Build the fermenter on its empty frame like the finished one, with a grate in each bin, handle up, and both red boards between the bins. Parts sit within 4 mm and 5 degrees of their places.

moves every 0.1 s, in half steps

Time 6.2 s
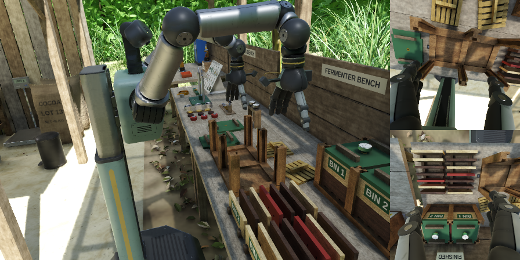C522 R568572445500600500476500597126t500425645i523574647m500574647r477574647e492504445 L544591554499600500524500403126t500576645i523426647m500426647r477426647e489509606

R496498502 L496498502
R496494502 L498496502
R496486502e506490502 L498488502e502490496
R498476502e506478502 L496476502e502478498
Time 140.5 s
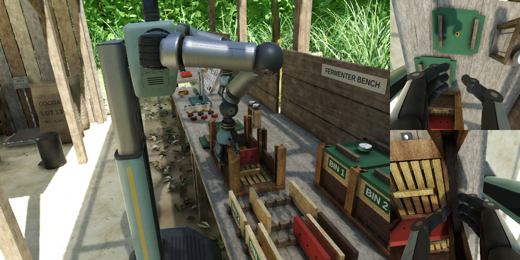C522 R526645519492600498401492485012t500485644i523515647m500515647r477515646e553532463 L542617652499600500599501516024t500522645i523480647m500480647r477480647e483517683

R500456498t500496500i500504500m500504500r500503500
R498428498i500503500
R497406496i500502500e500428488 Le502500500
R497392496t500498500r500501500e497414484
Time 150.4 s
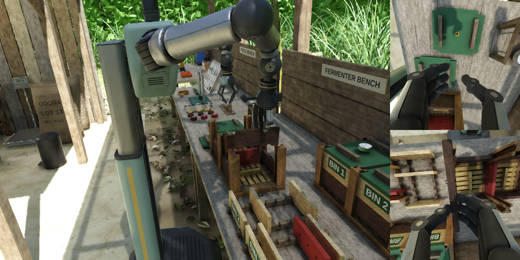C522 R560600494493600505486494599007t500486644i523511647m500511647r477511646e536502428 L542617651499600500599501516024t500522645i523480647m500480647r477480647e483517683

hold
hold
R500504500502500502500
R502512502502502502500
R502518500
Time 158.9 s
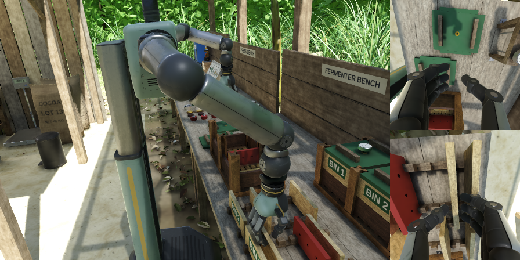C522 R543647407495600500401495485022t500479645i523519646m500519647r477518646e491527396 L542617651500600500599500516024t500522645i523480647m500480647r477480647e483517683

R498510500t500505500i500496500m500495500r500496500e513506504
R498506500m500495500
Ri500496500m500495500r500496500
Rt500505500i500495500m500494500r500496500
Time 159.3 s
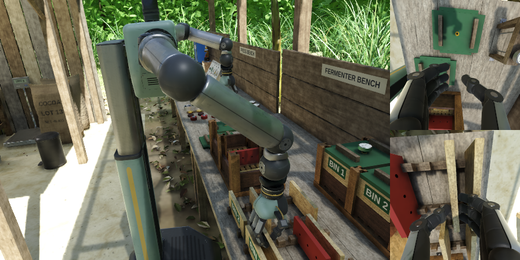C522 R543649407495600500401495485013t500483645i523515646m500514647r477515646e492528397 L542617651499600500599500516024t500522645i523480647m500480647r477480647e483517683

Rt500505500m500494500r500496500
Rt500499500i500495500m500499499r500496500
Rt500505498i500498499m500496498r500498499
Rt500518492i500492497m500490496r500492497
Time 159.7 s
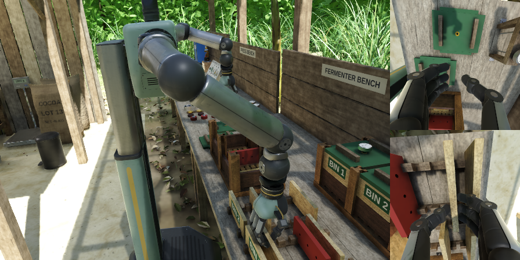C522 R543649407495600500401495485011t500484645i523512647m500512647r477512646e492528397 L542617651499600500599500516024t500522645i523480647m500480647r477480647e483517683

Rt500529484i500487494m500485494r500487494
Rt500531481i500484492m500483492r500485493
Rt500530482m500482492r500484493
Rt500529483
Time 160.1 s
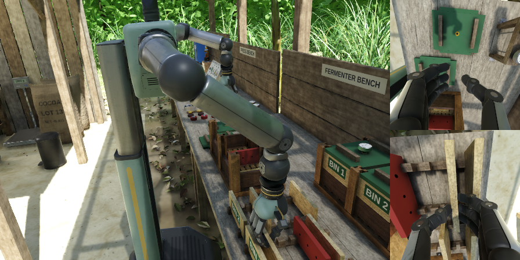C522 R543649407495600500401495485007t500487644i523512646m500512647r477512646e492528397 L542617651499600500599500516024t500522645i523480647m500480647r477480647e483517683

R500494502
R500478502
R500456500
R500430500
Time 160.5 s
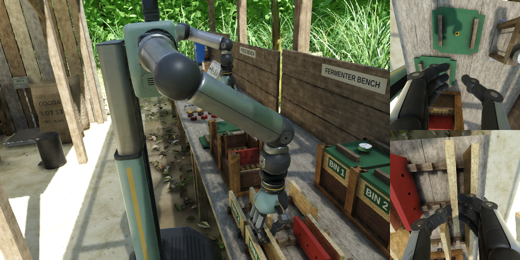C522 R543645406495600500401495485007t500487644i523512646m500512647r477512646e490527396 L542617651499600500599501516024t500522645i523480647m500480647r477480647e483517683

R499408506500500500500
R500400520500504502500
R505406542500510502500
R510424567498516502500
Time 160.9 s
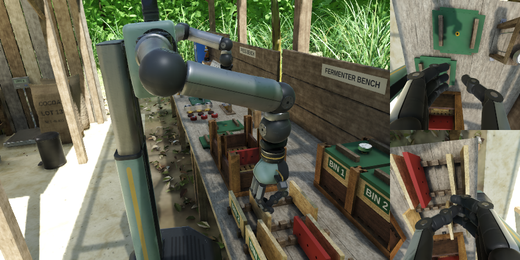C522 R544622413495600500401495490000t500499639i523499640m500509646r477499641e483524394 L542617651500600500599500516024t500522645i523480647m500480647r477480647e483517683

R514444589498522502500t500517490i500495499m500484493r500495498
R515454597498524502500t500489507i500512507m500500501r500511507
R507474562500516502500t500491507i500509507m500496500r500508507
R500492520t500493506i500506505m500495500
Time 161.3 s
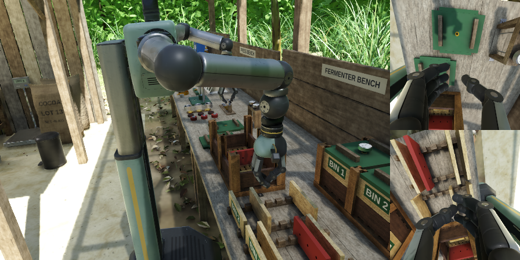C522 R547615428494600500400494503000t500496642i523504644m500511647r477504645e491522396 L542617651499600500599501516024t500522645i523480647m500480647r477480647e483517683

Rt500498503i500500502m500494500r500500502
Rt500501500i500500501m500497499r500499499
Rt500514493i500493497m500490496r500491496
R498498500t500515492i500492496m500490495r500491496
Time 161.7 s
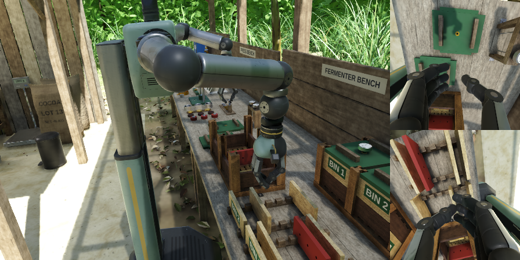C522 R547615428494600501400494503000t500496643i523502645m500509647r477501645e490522396 L542617651500600500599500516024t500522645i523480647m500480647r477480647e483517683

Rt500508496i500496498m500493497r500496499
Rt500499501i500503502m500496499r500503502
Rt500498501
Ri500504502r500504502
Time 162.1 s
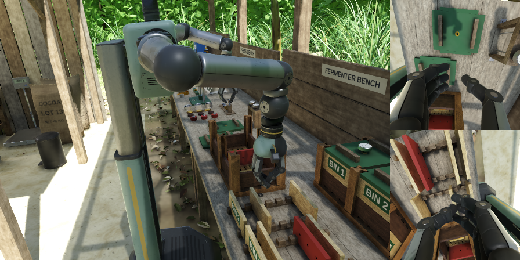C522 R547615428494600501400494503000t500495644i523503646m500509648r477501646e490522396 L542617651499600500599501516024t500522645i523480647m500480647r477480647e483517683

R497508492500498500500t500497500i500504501m500498499r500504501
R495518485500496500500t500491501i500509501m500504499r500510501
R493534471500492500500t500486501i500514501m500509499r500515501
R491546459500490498500t500486500i500513500m500510499r500515500
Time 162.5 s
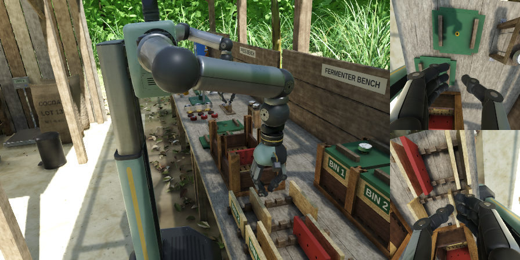C522 R546620424494600500400494499009t500486645i523512647m500514647r477511647e489523396 L542617651499600500599501516024t500522645i523480647m500480647r477480647e483517683

R487556451500488498500t500491500m500507500r500510500
R486564446500488498500
R487564448500488498500m500501500
R488558455500488498500
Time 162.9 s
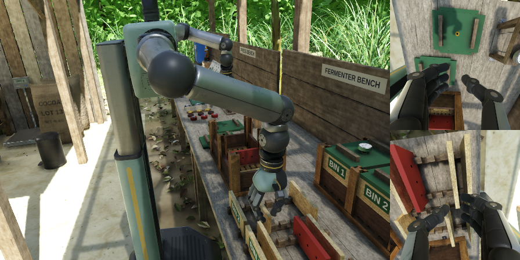C522 R544634412494600500401494490020t500480645i523519646m500518647r477518646e487525395 L542617651500600500599500516024t500522645i523480647m500480647r477480647e483517683

R493544471500490498500
R495530485500494500500
R497516494
R498506498
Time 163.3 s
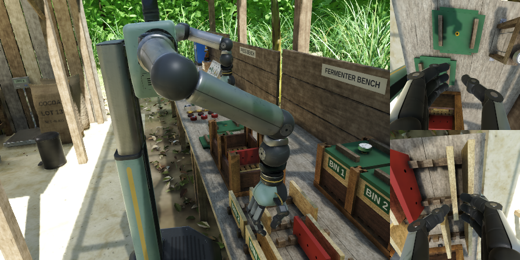C522 R543640409494600500401494486021t500480645i523519646m500518647r477519646e488527396 L542617651499600500599500516024t500522645i523480647m500480647r477480647e483517683

hold
hold
hold
R500510498500498498500
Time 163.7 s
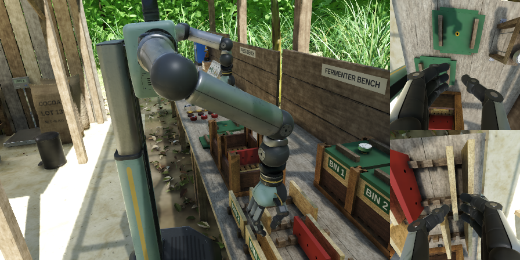C522 R543641409495600500401495486021t500480645i523519646m500518647r477519646e488527396 L542617651499600500599500516024t500522645i523480647m500480647r477480647e483517683

R499522496
R497528496
R497526496
R498522498
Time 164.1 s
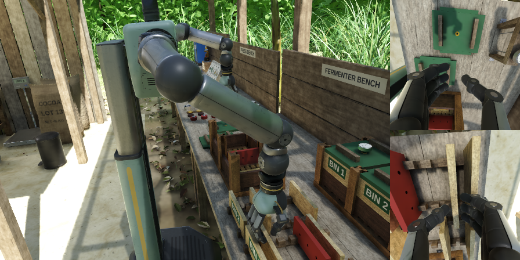C522 R543647408495600499401495485021t500480645i523519646m500518647r477519646e490528396 L542617651499600500599501516024t500522645i523480647m500480647r477480647e483517683

R498518500t500501500i500499500m500498500r500499500
R498512500t500504500i500495500m500495500r500495500
R498506500m500495500
Rt500504500i500495500m500495500r500495500
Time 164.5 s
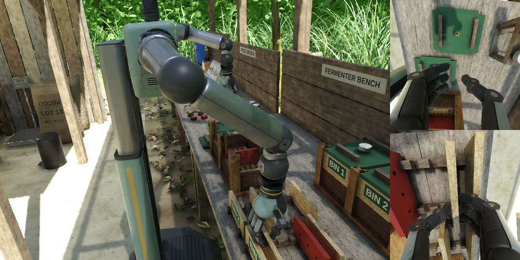C522 R543649408495600500401495485014t500483645i523515646m500515647r477515647e492529397 L542617651499600500599500516024t500522645i523480647m500480647r477480647e483517683

Rt500504500i500495500m500495500r500495500
Rt500504500i500495500m500495500r500495500
Rt500499500i500499500m500499500r500495500
Rt500506498i500497499m500496499r500497499
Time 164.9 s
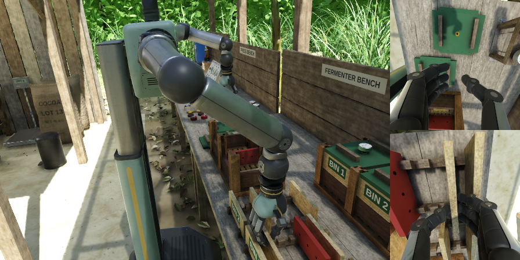C522 R543649408495600499401495485012t500483645i523512647m500512647r477511647e492529397 L542617651499600500599500516024t500522645i523480647m500480647r477480647e483517683

Rt500519491i500492496m500491496r500492496
Rt500530484i500486494m500485493r500487493
Rt500531482i500484493m500483492r500485493
Ri500484493r500484493
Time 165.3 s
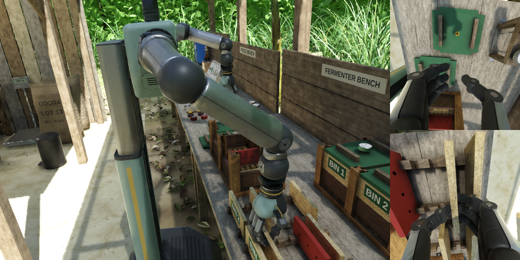C522 R543649408495600500401495485008t500486644i523512646m500511647r477511646e492529397 L542617651499600500599501516024t500522645i523480647m500480647r477480647e483517683

hold
R498494500m500482492
R498478500
R498458500
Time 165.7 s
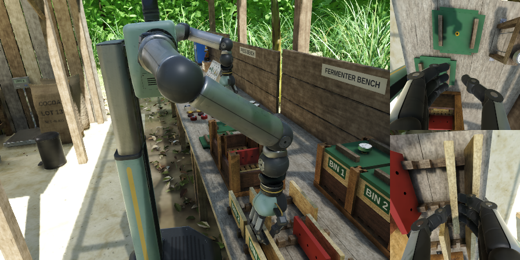C522 R543646408495600500401495485007t500486644i523512646m500511647r477511646e491528396 L542617651499600500599501516024t500522645i523480647m500480647r477480647e483517683

R498430500
R499408504500502500500
R502400520500504500500
R505404540500508500500
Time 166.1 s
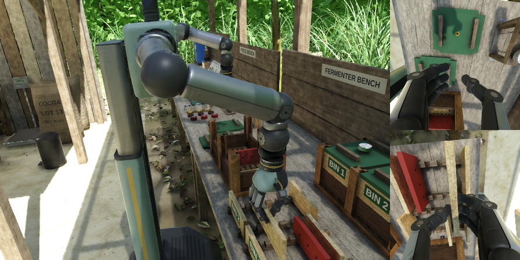C522 R544627411496600500401496487007t500486644i523512646m500511647r477511646e484525395 L542617651500600500599500516024t500522645i523480647m500480647r477480647e483517683

R510422565500516502500
R513440585498524502500
R513450597498526502500
R512454600500524502500e557486514 Le502500498
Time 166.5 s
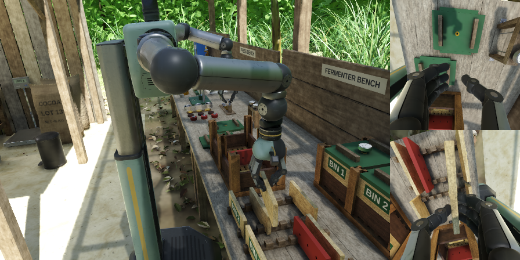C522 R547615429495600500400495504007t500486644i523512646m500511647r477511646e489523396 L542617651499600500599501516024t500522645i523480647m500480647r477480647e483517683

R512454601500524502500e562480519
R510452600500526502500e567476523
R507456598500526502500e570472528
R508458600500526502500e575458535
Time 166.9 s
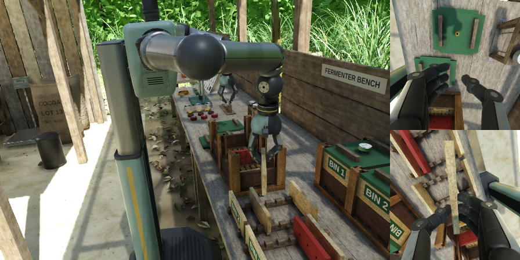C522 R549605451494600501403494522007t500486644i523512646m500511647r477511646e503518400 L542617651499600500599500516024t500522645i523480647m500480647r477480647e483517683

R508462602500526502500e579446545
R506466603500526500500e579436557
R504474603498528500500e579434565
R504480605498528502500e580450573
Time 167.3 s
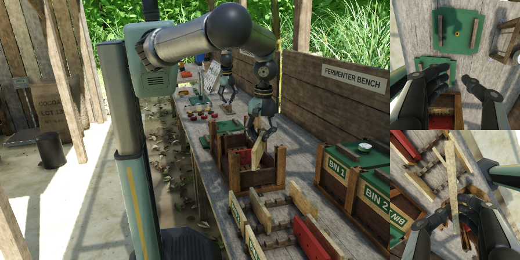C522 R551599474493600501409493541007t500486644i523512646m500511647r477511646e520505412 L542617651499600500599501516024t500522645i523480647m500480647r477480647e483517683

R503486607500528502500e574468574
R503490609500528500500e573484579
R501494608500528500500e568490583
R499496608500530500500e563492590
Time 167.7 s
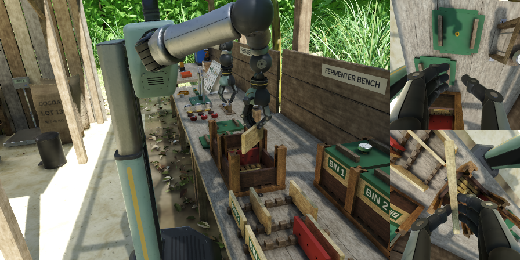C522 R552597498493600502420493560007t500486644i523512646m500511647r477511646e536500429 L542617651499600500599501516024t500522645i523480647m500480647r477480647e483517683

R499498608500530500500e557496593
R497496608500528500500
R495498607500528502500
R495498607500528502500t500528484i500483492r500483492
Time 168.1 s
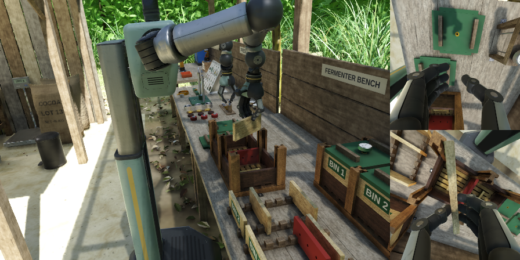C522 R552597519492600502433493574007t500486644i523512646m500511647r477511646e547500450 L542617652499600500599500516024t500522645i523480647m500480647r477480647e483517683

R495498607500528500500
R492496605498526500500e524504603
R490496605500526500500e515498605
R491498607500528500500e505484607
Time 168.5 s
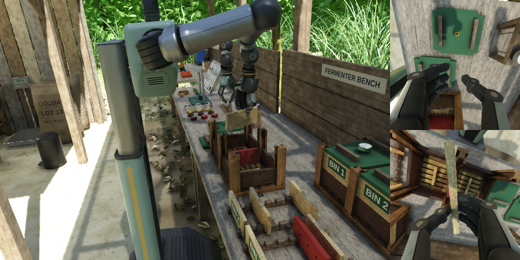C522 R551597543492600503449493586007t500486644i523512646m500511647r477511646e553501472 L542617652499600500599501516024t500522645i523480647m500480647r477480647e483517683

R490498605500528500500e497488610
R488496606500528500500
R484496606500528500500
R484498604500526500500
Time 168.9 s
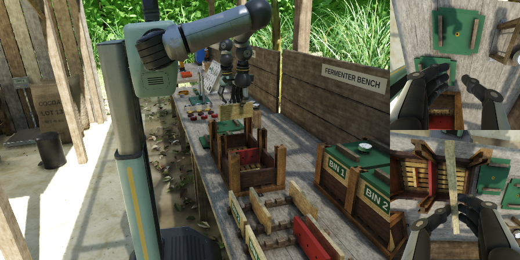C522 R549597570492600503471494595007t500486644i523512646m500511647r477511646e552501495 L542617652499600500599501516024t500522645i523480647m500480647r477480647e483517683

R485500596500524500500
R485502588500520500500
R488506561500516500500
R493510532500510500500
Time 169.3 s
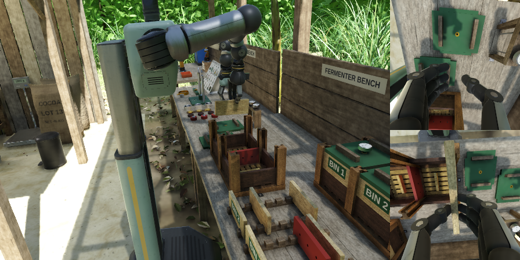C522 R547598587492600503485495599007t500486644i523512646m500511647r477511646e548505513 L542617652499600500599500516024t500522645i523480647m500480647r477480647e483517683

R497508509502506500500
R498502500
Re497494505
hold
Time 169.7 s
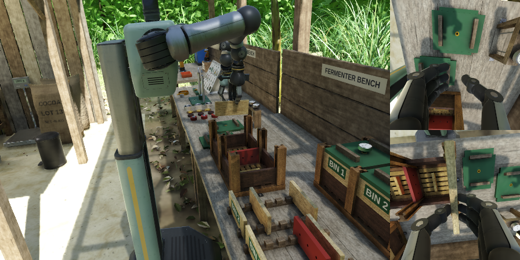C522 R547599588492600504486495599007t500486644i523512646m500511647r477511646e547505514 L542617651499600500599501516024t500522645i523480647m500480647r477480647e483517683

hold
hold
hold
hold
hold
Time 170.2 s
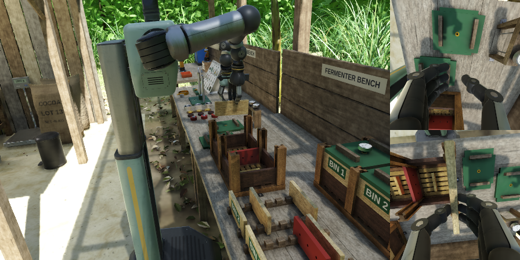C522 R547599588492600504486495599007t500486644i523512646m500511647r477511646e547505514 L542617652499600500599501516024t500522645i523480647m500480647r477480647e483517683

hold
R497498496
R495500495
hold
R497498496
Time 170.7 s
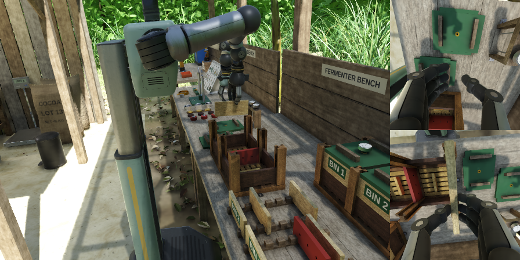C522 R547599587492600504486494599007t500486644i523512646m500511647r477511646e548505514 L542617652499600500599501516024t500522645i523480647m500480647r477480647e483517683

hold
hold
R491502497502498502500
R486506499504496501500
R487510498502496502500
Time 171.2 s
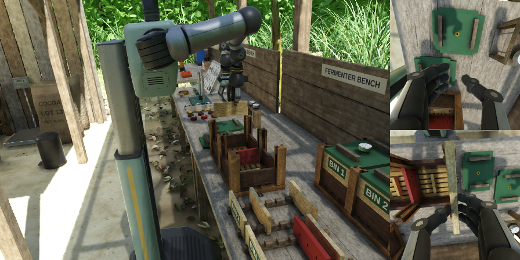C522 R545601588491599506484493599007t500486644i523512646m500511647r477511646e548506513 L542617652499600500599501516024t500522645i523480647m500480647r477480647e483517683

R495512497
R498514498
R500516498t500528485m500481491
R504520499
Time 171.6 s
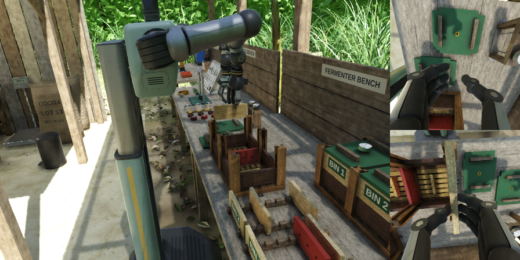C522 R545605588491599506484493598007t500486644i523512646m500511647r477511646e548508514 L542617652499600500599500516024t500522645i523480647m500480647r477480647e483517683

R506524499
R502524498501500496500
R493522495503500491500
R491528495502500489500
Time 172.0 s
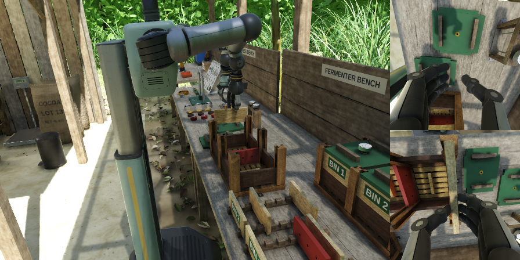C522 R545610588494600507484493598007t500486644i523512646m500511647r477511646e548511514 L542617652500600500599500516024t500522645i523480647m500480647r477480647e483517683

R491538495503500491500
R493550497501500494500
R495556497
R496548499
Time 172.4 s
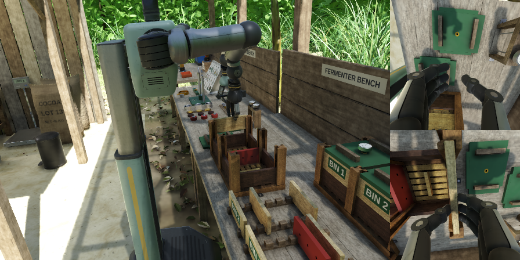C522 R544622588498600507484493598007t500486644i523512646m500511647r477511646e548518516 L542617652499600500599501516024t500522645i523480647m500480647r477480647e483517683

R495536497
R497524496
R498514498e497508509
R498506498e497502507
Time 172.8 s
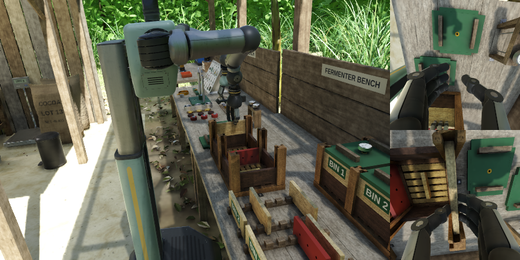C522 R544627588498600507484493598007t500486644i523512646m500511647r477511646e548522517 L542617651499600500599500516024t500522645i523480647m500480647r477480647e483517683

Re499496506
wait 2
Rt500522490i500487495m500486494r500487495
R497498496t500508497i500496498m500495498r500496498
Rt500499500i500501500m500501500r500501500
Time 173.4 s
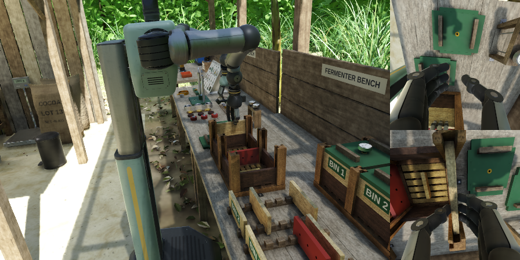C522 R544627587498600507484493598009t500485645i523512646m500512647r477512646e548521517 L542617652499600500599501516024t500522645i523480647m500480647r477480647e483517683

R498498498
Rt500499500
R498496498i500501500m500501500r500501500
R497480496t500498500i500503500m500503500r500503500
R497460496t500496499i500504499m500504499r500504499
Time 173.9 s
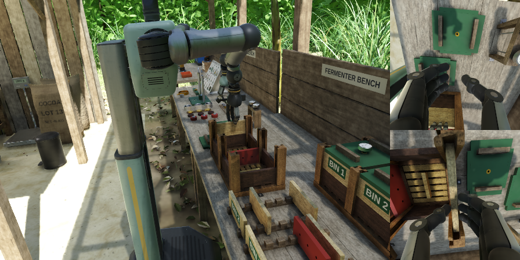C522 R544624588498600507483493598014t500483645i523515647m500515647r477514647e548520517 L542617652499600500599501516024t500522645i523480647m500480647r477480647e483517683

R498438490t500496499
R499428482500498500500t500497500i500503500m500504500r500503500
R499438462500490500500t500499501
R499460439500478500500r500502501
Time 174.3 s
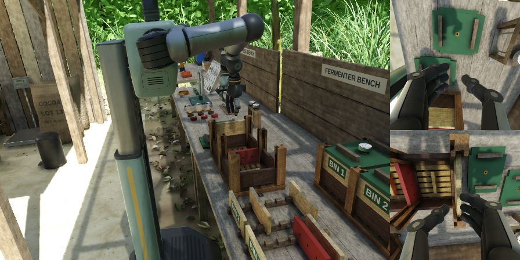C522 R544611582498600507478493597021t500480645i523518646m500518647r477518646e550512511 L542617652500600500599500516024t500522645i523480647m500480647r477480647e483517683

R501480414500470500500
R502492398500466500500e518474418
R503498390498464500500e513472414
R501500390498464500500
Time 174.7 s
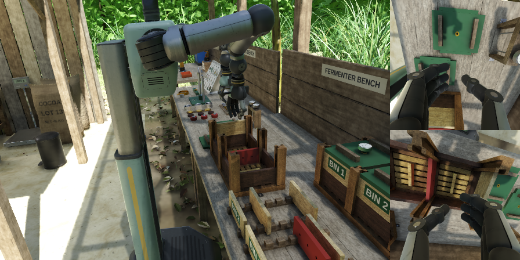C522 R545609560497600506454493588021t500480645i523518646m500519647r477518647e554505493 L542617651499600500599501516024t500522645i523480647m500480647r477480647e483517683

R499500392500464500500
R500498394500464500500
R501498392498464500500
R501498392498464500500e487480415
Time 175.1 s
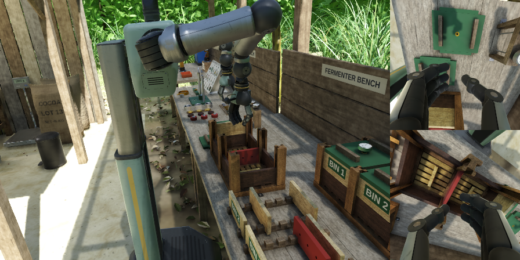C522 R545609540496600505434493575021t500480645i523518646m500519647r477518647e553502472 L542617651499600500599500516024t500522645i523480647m500480647r477480647e483517683

R501498392498464500500e481478416
R501498392500464500500e476486409
R501500392500464500500e470490410
R501500392498464500500
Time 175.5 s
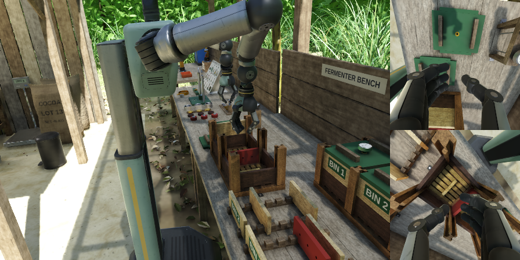C522 R545610514495600503414494551021t500480645i523518646m500519647r477518647e548499451 L542617651499600500599501516024t500522645i523480647m500480647r477480647e483517683

R501498392498464500500
R500498394500464500500e453508405
R499498392500464500500e443524398
R501500390498464500500e437538397
